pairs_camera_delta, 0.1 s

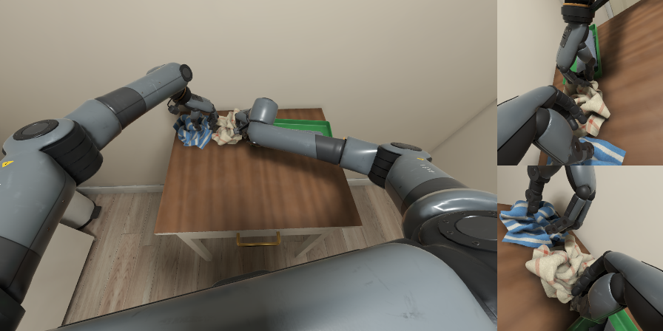R -20 -128 793, -2 52 86, -44 -77 46, 0, tips 17 41 122, 24 57 124, 6 56 124, -13 53 121. L -164 -150 760, -9 59 80, -91 28 -31, 30, tips 17 -23 124, 26 -70 125, 6 -70 125, -15 -70 121. Base. Head -13 56. Camera 1438, 0 -55 -83

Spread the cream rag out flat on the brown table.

R: position x=+4 y=+4 z=-11 rotation rx=-0.4 ry=-0.6 rz=-0.8 thumb thumb_x=+1 thumb_y=+11 thumb_z=-4 index index_x=-1 index_y=-8 index_z=-3 middle middle_x=+0 middle_y=-3 middle_z=-1 ring ring_x=+0 ring_y=+0 ring_z=+0 | L: position x=+0 y=+0 z=+0 thumb thumb_x=+0 thumb_y=+0 thumb_z=+0 index index_x=+0 index_y=+0 index_z=+0 middle middle_x=+0 middle_y=+0 middle_z=+0 ring ring_x=+0 ring_y=+0 ring_z=+0 | base forward=+0 left=+0 turn_left=+0.0
